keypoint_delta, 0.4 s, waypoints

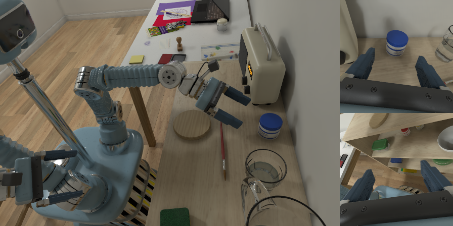R -314 476 285, 73 54 42, 24 36 -90, 94. L 136 476 445, 82 40 -41, -45 1 -89, 84. Camera 1439, -10 71 70, 99 14 0

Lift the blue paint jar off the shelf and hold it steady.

R500500500500500500500500500 L512501493500499500501499499
